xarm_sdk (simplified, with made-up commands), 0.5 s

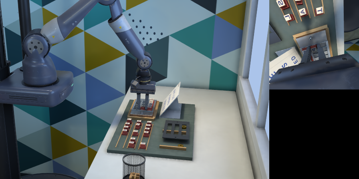R 504 112 60, -1 1 -100, -100 -1 1, 24. Base. Camera 736 -1555 785, -15 92 -36, 99 17 2
arm.set_servo_cartesian([504.5, 112.1, 60.1, 179.7, 0.6, -89.3])
arm.set_gripper_position(183)
base.move(0.0, 0.0, 0.0)

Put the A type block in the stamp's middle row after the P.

arm.set_servo_cartesian([504.8, 110.7, 75.7, 179.6, 0.5, -89.3])
arm.set_gripper_position(196)
base.move(0.0, -0.2, 0.0)
